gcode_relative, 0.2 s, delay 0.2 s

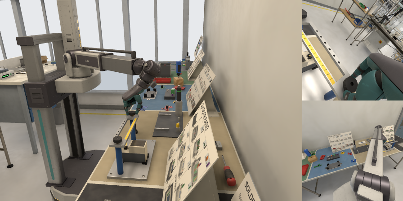R 529 -503 171, 1 -1 -100, -94 -35 0, 9, tips 15 26 121, 15 68 123, 7 32 70, -8 28 65, -17 31 57. Base. Camera 771 -1475 587, -14 93 -34, 99 14 -3

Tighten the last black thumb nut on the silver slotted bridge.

G91 G1 X0.4 Y-0.2 Z-0.2 A-0.1 B-0.1 C0.2 S11.5
M100 (thumb) -0.5 -1.1 0.3
M100 (index) 0.0 1.0 0.1
M100 (ring) -0.5 0.0 -1.4
